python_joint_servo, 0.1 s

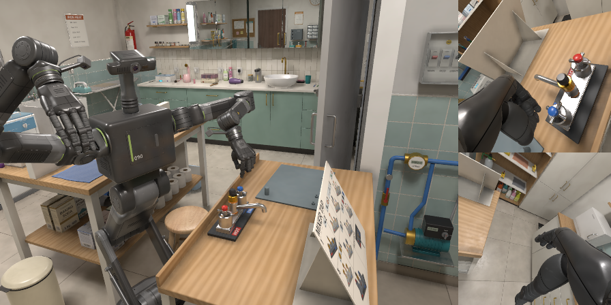R joints 139 65 -84 100 -82 106 -144, 368 -342 466, 0 0 -100, 100 0 0, 96, tips 15 -12 123, 21 106 124, 4 106 125, -13 107 122, -28 104 102. L joints 112 73 -106 138 67 -67 58, 370 226 163, -1 0 -100, -97 23 1, 0, tips 21 -44 80, 17 -51 125, 6 -44 74, -10 -40 66, -22 -38 59. Torso joints 328. Base. Camera 1116 -592 703, -65 66 -37, 72 69 -4
right.servo_j([2.433, 1.139, -1.459, 1.746, -1.433, 1.842, -2.511])
right.gripper.move(0.096)
right.move_thumb(0.015, -0.012, 0.123)
right.move_index(0.021, 0.106, 0.124)
right.move_middle(0.004, 0.106, 0.125)
right.move_ring(-0.013, 0.107, 0.122)
right.move_little(-0.028, 0.104, 0.102)
left.servo_j([1.958, 1.268, -1.848, 2.415, 1.165, -1.164, 1.015])
left.gripper.move(0.000)
left.move_thumb(0.021, -0.044, 0.080)
left.move_index(0.017, -0.051, 0.125)
left.move_middle(0.006, -0.044, 0.074)
left.move_ring(-0.010, -0.040, 0.066)
left.move_little(-0.022, -0.038, 0.059)
torso.move(0.328)
base.move(0.000, 0.000, 0.000)

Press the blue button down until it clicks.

right.servo_j([2.433, 1.138, -1.459, 1.745, -1.433, 1.843, -2.511])
left.servo_j([2.098, 1.321, -1.794, 2.362, 1.375, -1.237, 0.863])
left.move_index(0.018, -0.048, 0.124)
left.move_ring(-0.010, -0.040, 0.067)
torso.move(0.327)
